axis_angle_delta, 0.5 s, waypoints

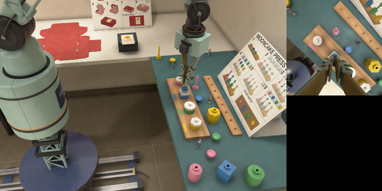R 733 -99 922, 0 0 -100, 60 -80 0, 8. Base. Camera 417 -946 1627, 10 73 -67, 99 -14 0

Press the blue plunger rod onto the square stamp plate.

position: 0.0 0.0 -1.3; rotation: -0.09 -0.99 -0.07 0.2; gripper: 0.0
base: 0.0 0.0 0.0
